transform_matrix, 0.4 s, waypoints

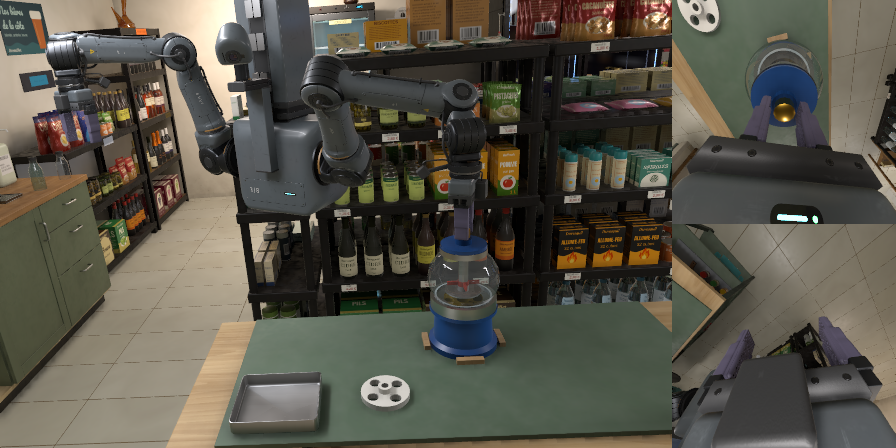R 429 -345 509, 0 0 -100, 0 -100 0, 94. L 211 621 294, 0 -1 -100, -99 -12 0, 37. Base. Camera 1256 967 716, -79 -51 -34, -52 85 -7
right matrix: 1.000 0.001 0.001 0.429 0.001 -1.000 0.000 -0.345 0.001 0.000 -1.000 0.509; gripper: 0.094
left matrix: 0.116 -0.993 -0.004 0.211 -0.993 -0.116 -0.005 0.621 0.005 0.005 -1.000 0.294; gripper: 0.037
base: 0.000 0.000 0.000

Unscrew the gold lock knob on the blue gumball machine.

right matrix: 1.000 0.001 0.001 0.428 0.001 -1.000 0.000 -0.345 0.001 0.000 -1.000 0.509
left matrix: -0.240 -0.971 -0.005 0.211 -0.971 0.240 -0.003 0.621 0.004 0.004 -1.000 0.294; gripper: 0.017
